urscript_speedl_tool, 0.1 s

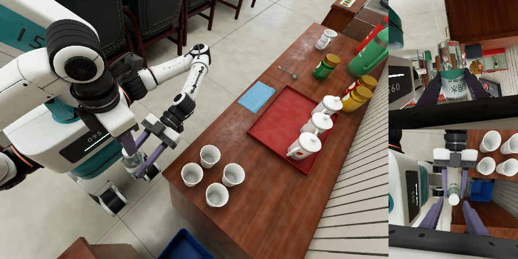R -141 423 212, 0 100 0, 71 0 -71, 50. L -147 563 201, -59 31 -74, 78 0 -62, 54. Camera 1513, 7 85 52, 100 -8 0

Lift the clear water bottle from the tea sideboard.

speedl(in_tool([0.000, 0.000, 0.000, 0.00, 0.00, 0.00]), a=5) # right
rq_move(156) # right
speedl(in_tool([0.000, 0.000, 0.000, 0.00, 0.00, 0.00]), a=5) # left
rq_move(157) # left
